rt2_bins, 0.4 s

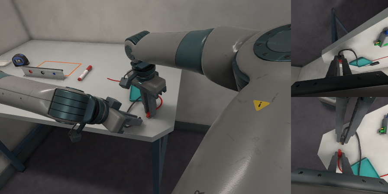R 684 -253 20, 9 -6 -99, 59 81 0, 16. L 627 -210 26, 56 -41 -72, 59 81 0, 16. Camera 230 -329 461, 76 15 -63, 16 -99 -5

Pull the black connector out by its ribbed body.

0 128 128 124 128 129 128 176 128 128 128 128 128 128 255
